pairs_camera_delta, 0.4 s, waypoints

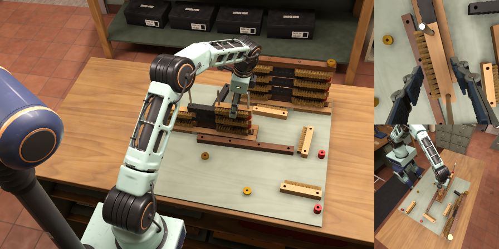R 175 -65 1533, -5 62 78, 27 -75 61, 53. Base. Camera 2131, -11 -64 -76

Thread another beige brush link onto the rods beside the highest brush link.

position x=-1 y=-7 z=-8 grip=-1 | base forward=+0 left=+0 turn_left=+0.0
